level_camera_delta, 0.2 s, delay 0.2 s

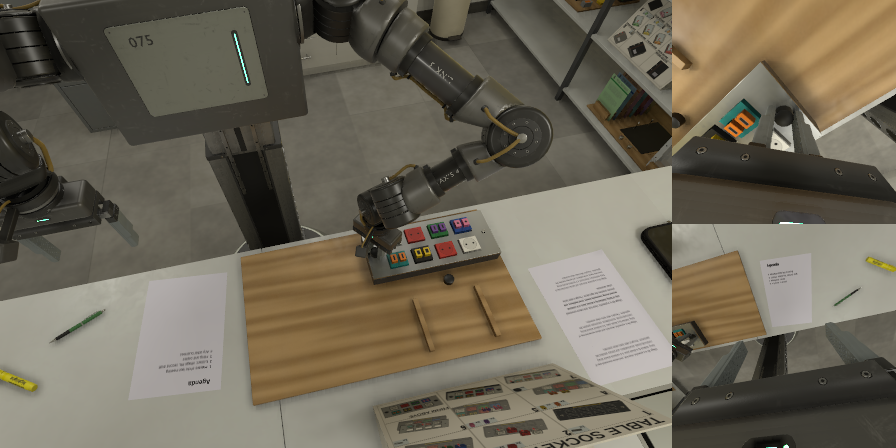R -402 506 302, 0 100 0, -98 0 -20, 110. L 62 871 484, 0 100 0, -76 0 65, 24. Base. Camera 935, -4 84 55, 100 4 0

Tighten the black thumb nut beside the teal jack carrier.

R500500500 L499500500500611500490 B500500500
